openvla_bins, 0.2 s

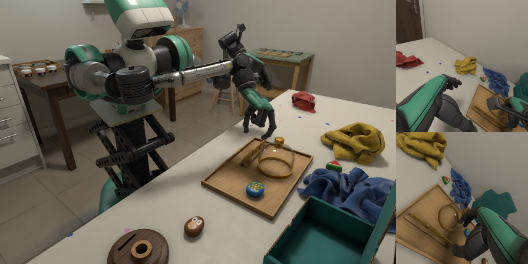R 184 1 776, -18 96 23, 77 28 -57, 49, tips 15 14 124, 24 78 125, 6 78 125, -10 40 66, -22 39 60. L 222 -186 924, -3 92 -39, -98 -11 -18, 96, tips 15 12 123, 21 -106 124, 4 -106 125, -13 -107 122, -28 -104 102. Base. Camera 469, 0 -89 -46

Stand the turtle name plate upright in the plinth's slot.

139 133 146 127 123 128 130 128 128 128 128 128 128 128 128 128 128 128 128 128 128 128 128 128 128 128 128 128 255 128 128 128 128 128 128 128 128 128 128 128 128 128 128 128 128 128 128
